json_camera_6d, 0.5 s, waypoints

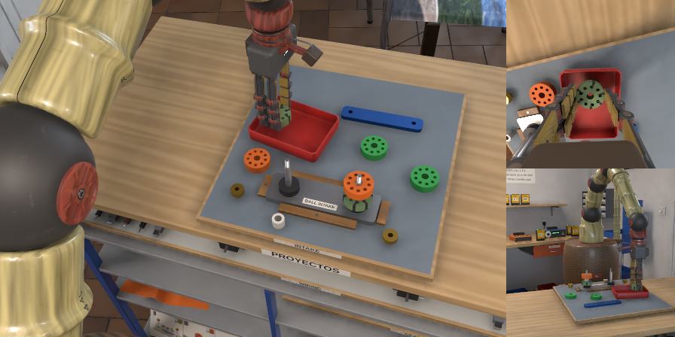R 48 -115 1110, 9 62 78, 50 -70 50, 47. Camera 868, -9 -62 -78
{"arm": {"position": [0.048, -0.115, 1.110], "rotation": [-0.859, -0.344, 0.379, 0.504, -0.701, 0.504], "gripper": 0.047}}

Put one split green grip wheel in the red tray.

{"arm": {"position": [0.050, -0.102, 1.128], "rotation": [-0.863, -0.337, 0.376, 0.496, -0.709, 0.502], "gripper": 0.057}}
